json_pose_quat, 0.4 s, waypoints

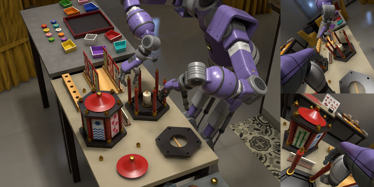R 483 24 112, 2 -1 -100, 99 -17 2, 28, tips 15 25 125, 24 68 125, 6 69 126, -10 42 61. L 415 364 223, 0 0 -100, -36 93 0, 96, tips 15 12 123, 21 -106 124, 4 -106 125, -13 -107 122. Base. Camera 1036 1502 1270, -30 -73 -61, -92 39 -2
{"right": {"position": [0.483, 0.024, 0.112], "rotation": [0.012, 0.763, 0.646, 0.004], "gripper": 0.028, "thumb": [0.015, 0.025, 0.125], "index": [0.024, 0.068, 0.125], "middle": [0.006, 0.069, 0.126], "ring": [-0.010, 0.042, 0.061]}, "left": {"position": [0.415, 0.364, 0.223], "rotation": [0.002, -0.181, 0.984, -0.001], "gripper": 0.096, "thumb": [0.015, 0.012, 0.123], "index": [0.021, -0.106, 0.124], "middle": [0.004, -0.106, 0.125], "ring": [-0.013, -0.107, 0.122]}, "base": [0.000, 0.000, 0.000]}

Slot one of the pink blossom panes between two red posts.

{"right": {"position": [0.483, 0.024, 0.117], "index": [0.023, 0.068, 0.125], "middle": [0.006, 0.069, 0.125], "ring": [-0.010, 0.041, 0.065]}}
